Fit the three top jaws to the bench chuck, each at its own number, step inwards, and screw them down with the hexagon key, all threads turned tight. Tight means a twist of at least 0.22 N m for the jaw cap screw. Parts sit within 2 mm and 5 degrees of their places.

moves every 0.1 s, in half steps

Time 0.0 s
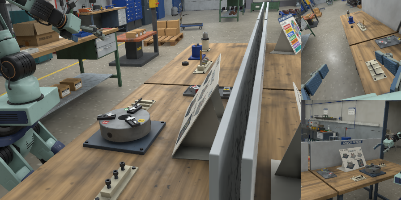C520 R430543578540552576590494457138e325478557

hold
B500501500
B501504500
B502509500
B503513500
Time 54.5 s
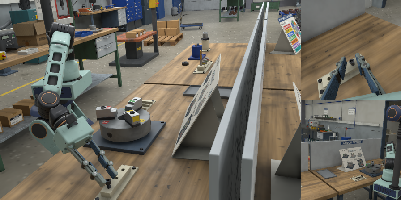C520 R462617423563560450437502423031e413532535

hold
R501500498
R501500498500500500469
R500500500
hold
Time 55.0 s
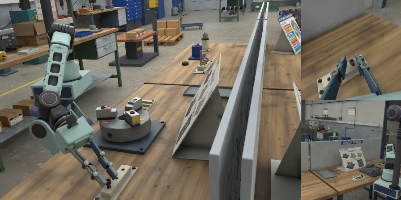C520 R462617422563560450437502423024e413532535

hold
hold
hold
hold
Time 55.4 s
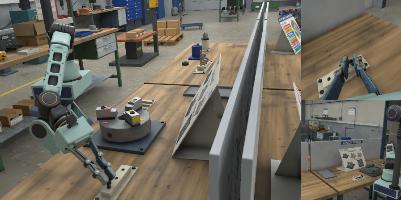C520 R462617423563560450437502423015e413532535

hold
R498478499
R499458502
R501448512
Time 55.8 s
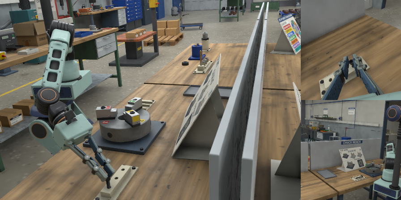C520 R462612423563560450437502423015e413529536

R502450522500496500500
R506438537502494501500
R506424553503492504500
R508416563503490504500
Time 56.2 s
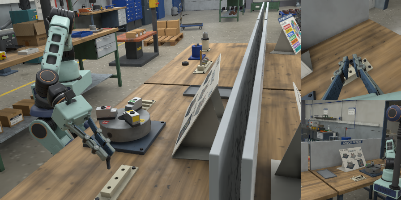C520 R463598430564560452439501421015e413517543

R510418568502488501500
R510430575504486502500
R512440585503484504500
R514452595503484504500e500440561
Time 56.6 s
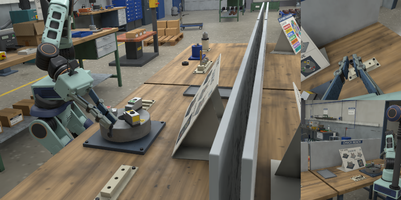C520 R465582447567562459447501415015e412500555

R513466600502482501500
R515478605502482501500
R514486607504480502500
R516494608504480502500
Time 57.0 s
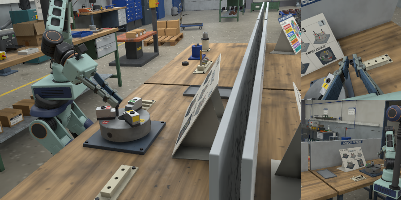C520 R468576469571562467458501409015e410489568

R518500609502480501500
R515502609500480500500
R515504609502480501500
R516508608503480499500
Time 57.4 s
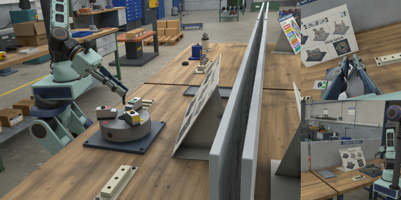C520 R471576493575563477470500405015e405481579

R518510609501480498500
R516514608501482498500
R514516602501482498500
R513520588499484497500
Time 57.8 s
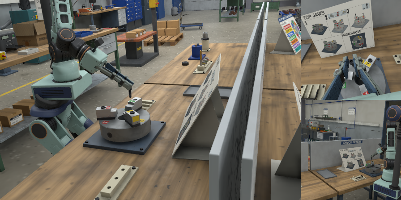C520 R474579516578562487483501401015e402477588

R512522576499486497500
R507524556501490498500
R505524534503494499500
R503518515
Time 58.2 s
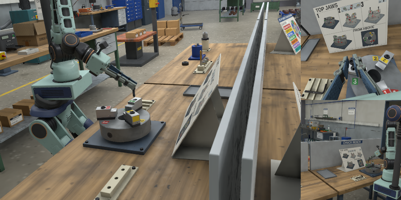C520 R476584528579560492490501401015e401476590

R502512505500498500500
hold
hold
hold
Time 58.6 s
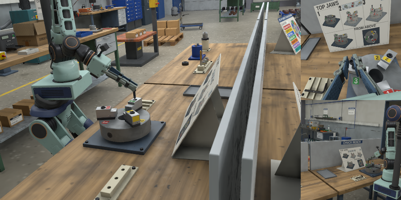C520 R476585529580560493491501400015e402477589

R500506500502500501500
R501510498
R501514498501500503500
R500514500
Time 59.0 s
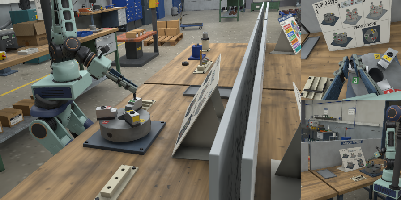C520 R476587529579561494491502400015e403477588

R500516500500500500500
R500520500
R500520500
R500520500
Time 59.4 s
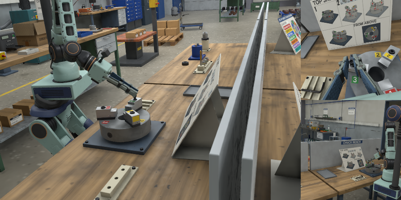C520 R476592529579561494491502400015e405479585

R500518500
R500516500
R499510502
R500506500
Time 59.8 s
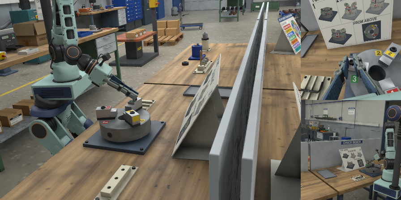C520 R476595529579561494491502400015e407480583

R500504500
hold
hold
hold
R500500500500500500513
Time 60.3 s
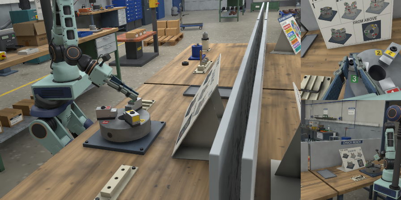C520 R476595529579561494491502400015e407480582

hold
hold
hold
hold
hold
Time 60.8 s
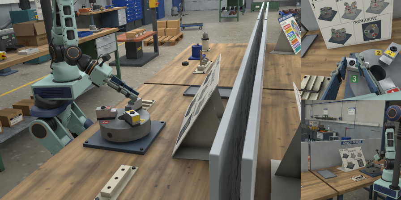C520 R476595529579561494491502400028e407480582

R492478516495488504500
R486458536492474507488
R486458558486458509500
R488470575481442510500
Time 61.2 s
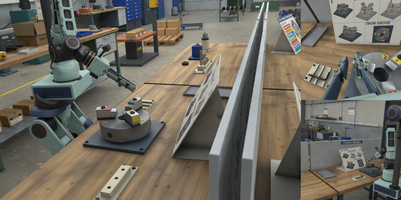C520 R474588536576564504509495401019e402477589

R490482580481436506500
R490492585483432502500
R490502585486432497500
R490510585489432492500
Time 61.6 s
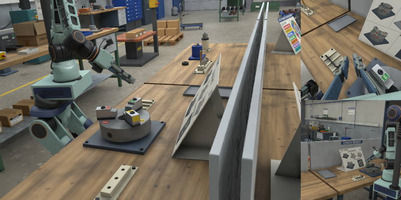C520 R471586556566568533559481422016e401476591

R490532585491434486500
R491554579494438481500
R494574564496448482500
R495584549498460483500
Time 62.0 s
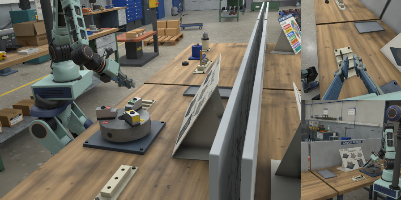C520 R469599572555562556583468454016e410481581

R495584540498470486500
R496574529499480488500
R500562522499486493500
R502548517499492497500
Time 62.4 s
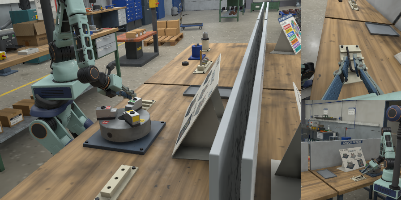C520 R469615578551558563586461467016e419492568

R503528508
R503514504
R502504501500500500500
hold
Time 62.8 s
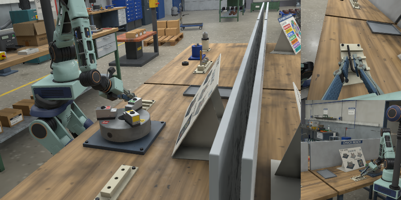C520 R469617579551558564586461467016e421495566

hold
R504518505
R511534510
R510528507
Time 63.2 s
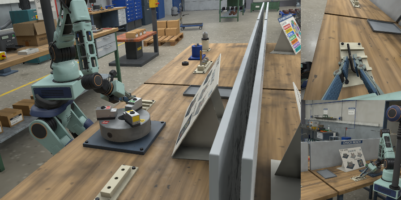C520 R471622581551558564586461467016e422498564

R504512502497500501500
hold
hold
R500502500
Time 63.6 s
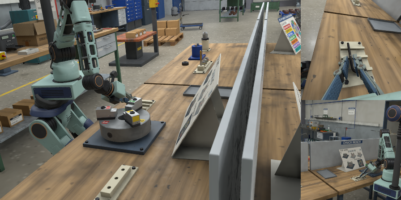C520 R471623581551559563586461468016e423498564

R500502500500502500484
hold
R500498500500500500500
hold
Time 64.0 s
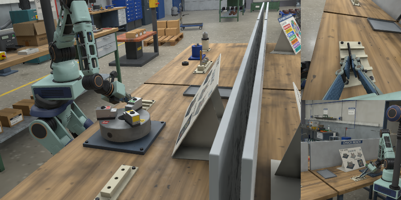C520 R471623581551559563586461467008e423498564

hold
hold
hold
hold
R500486500
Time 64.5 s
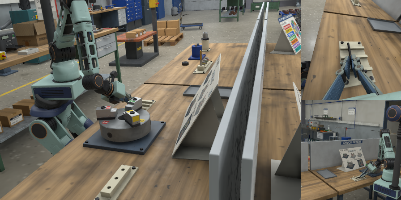C520 R471623581551559563586461467007e423498564

R498470499
R497456494495498497500
R494444486488494494500
R490426472479490489500
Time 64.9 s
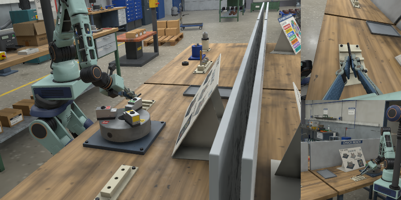C520 R470614579551561561586457471007e418491570

R485412460469486486500
R480406447459482483500
R478410439452476479500
R475426431448472479500
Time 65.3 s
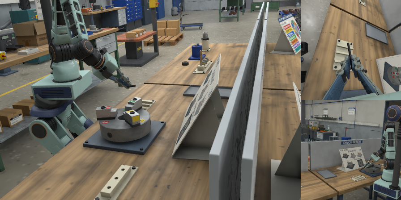C520 R466594568552571548581441498007e404478587

R474442425442470481500
R473454423439466484500
R473466423439466486500
R474474421439466491500
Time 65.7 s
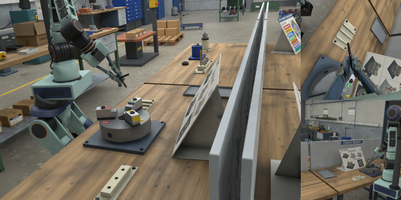C520 R460583551553581526568441544007e395473598

R471478422438466493500
R472480424437464494500
R472482424437464499500
R473484423439464504500
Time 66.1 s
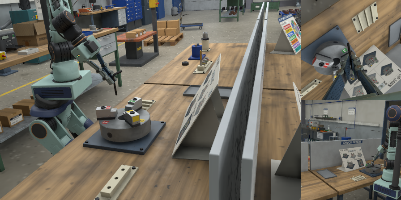C520 R454579534553585501548469582007e390472603

R473484427441466505500
R475486435447468506500
R479488446455474508500
R486496459467482507500
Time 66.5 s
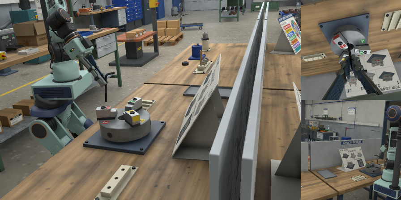C520 R449576520551583480527507596007e388471605

R491502470478486504500
R495504484487492502500
R498506495
hold
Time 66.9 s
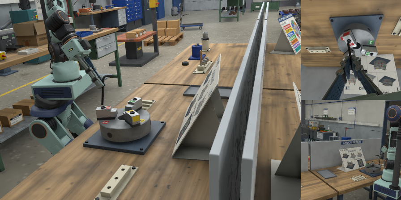C520 R447577515551582474520518596007e388472604

hold
hold
R501504503497502501500
R501508503
